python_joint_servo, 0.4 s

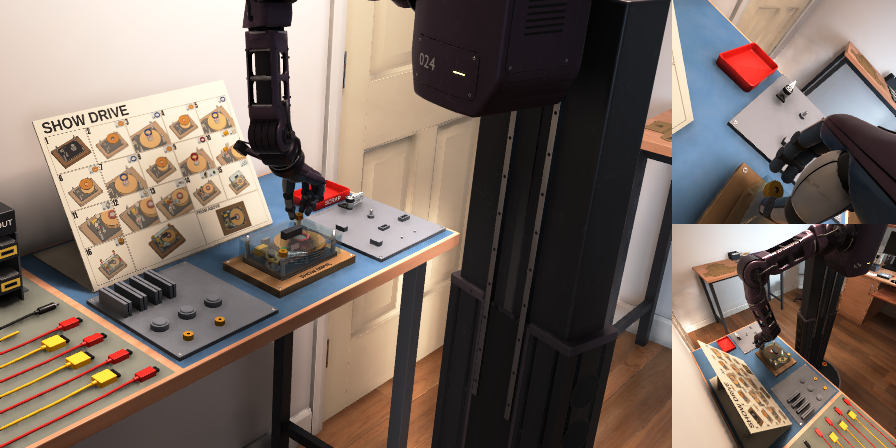R joints 37 82 -122 98 -115 47 18, 32 -466 76, 0 0 -100, -96 -29 0, 21, tips 12 22 105, 20 56 106, 5 55 105, -9 34 55, -18 33 50. Torso joints 915. Base. Camera 859 833 754, -52 -74 -41, -83 55 6
arm.servo_j([0.647, 1.426, -2.123, 1.712, -2.013, 0.828, 0.317])
arm.gripper.move(0.021)
arm.move_thumb(0.012, 0.022, 0.105)
arm.move_index(0.020, 0.056, 0.106)
arm.move_middle(0.005, 0.055, 0.105)
arm.move_ring(-0.009, 0.034, 0.055)
arm.move_little(-0.018, 0.033, 0.050)
torso.move(0.915)
base.move(0.000, 0.000, 0.000)

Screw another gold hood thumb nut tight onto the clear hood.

arm.servo_j([0.636, 1.417, -2.130, 1.755, -2.166, 0.866, 0.346])
arm.move_thumb(0.013, 0.022, 0.105)
arm.move_little(-0.017, 0.033, 0.050)
